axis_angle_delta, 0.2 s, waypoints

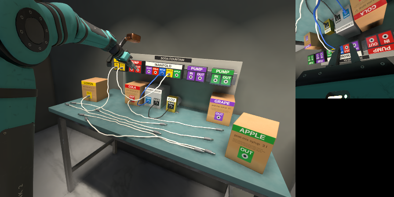R 880 70 1088, 66 -42 -63, 54 84 0, 26. Base. Camera 8 -290 1198, 91 26 -31, 30 -95 6

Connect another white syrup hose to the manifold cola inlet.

position: -3.5 -7.4 -1.1; rotation: -0.02 0.03 -1.00 8.4
base: 0.0 0.0 0.0
